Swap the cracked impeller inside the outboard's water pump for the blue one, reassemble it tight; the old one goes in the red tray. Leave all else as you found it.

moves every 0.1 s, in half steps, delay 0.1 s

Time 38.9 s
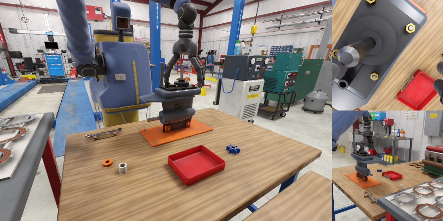C520 R522523426500600501587500450147t500415677i515585678m485585678e413414414

R534520561e546512508
R512544519e522524485
R485536482
R469512466
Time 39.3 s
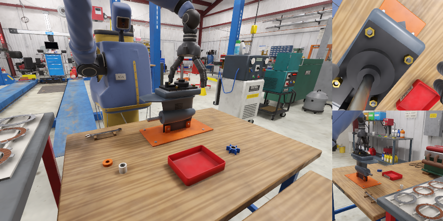C520 R527528435499600500587500451149t500413677i515585678m485585678e420414417

R471498458
R481494448
R492476461t500508502
R499458493t500506502e487478515
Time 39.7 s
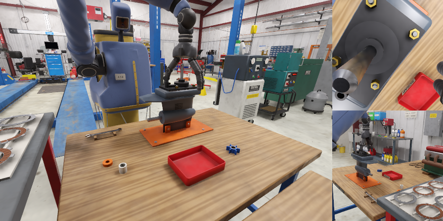C520 R522527425500600501587500450150t500413676i515585678m485585678e414416412

R518460545t500501500e515476529
R538480579e545490530
R534520561e545512509
R514544520t500499500
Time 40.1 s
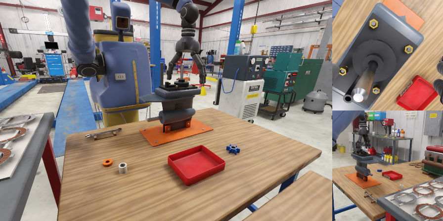C520 R527524436500600500587500451148t500414677i515585678m485585678e420413418

R485536482
R469512466
R472498456
R483492449t500505502e476500489
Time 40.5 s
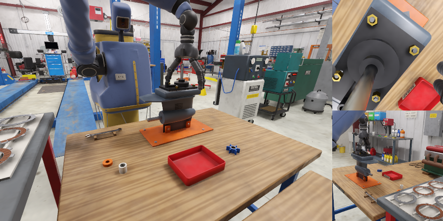C520 R523528432500600500587500450152t500408675i515585678m485585678e418416414

R497468461t500507502e482486508
R500442484e484474521
R499450502t500501500e490480517
Rt500499500
